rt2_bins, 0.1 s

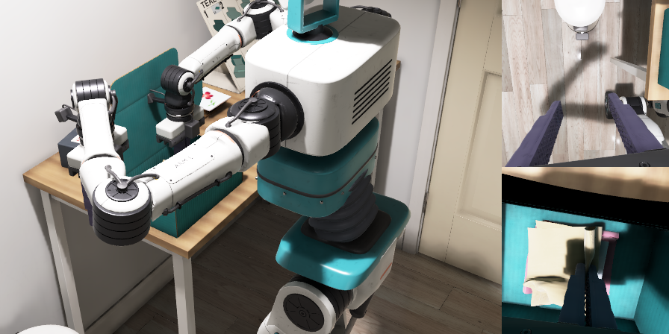R 397 19 56, 0 0 -100, -1 -100 0, 3. L 321 362 198, 0 1 -100, 11 -99 -1, 64. Base. Camera -549 1179 1106, 45 -69 -57, -84 -54 0

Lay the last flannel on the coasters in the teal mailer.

0 128 125 126 128 128 128 251 128 128 128 128 128 128 127 128 128 128
